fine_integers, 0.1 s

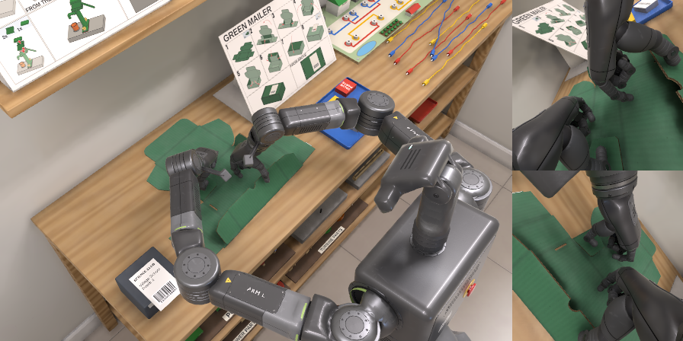R 548 -31 850, -31 -10 -94, 89 31 -33, 51, tips 16 -1 124, 14 86 126, 6 44 65, -10 42 58, -22 41 53. L 645 41 831, 2 -5 -100, -44 89 -5, 28, tips 16 -17 106, 16 -77 108, 6 -43 74, -10 -40 66, -21 -39 60. Base. Camera -11 593 2018, 39 -45 -81, -74 -67 2
54763,-3135,85035,-16924,-23772,3959,5142,1647,-119,12398,1393,8603,12559,628,4444,6503,-987,4225,5786,-2177,4101,5261,64488,4100,83134,-7160,30548,-849,2776,1552,-1724,10644,1606,-7651,10765,614,-4349,7410,-981,-4018,6602,-2128,-3937,5968,0,0,0

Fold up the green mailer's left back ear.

54321,-3406,83604,-16709,-23556,4492,3639,1458,506,12484,1493,9003,12559,628,4344,6903,-987,4125,6086,-2077,4001,5561,64584,4328,83505,-7008,30509,-872,2813,1535,-1714,10647,1603,-7625,10789,615,-4351,7421,-985,-4019,6604,-2101,-3940,5981,14,-4,-1
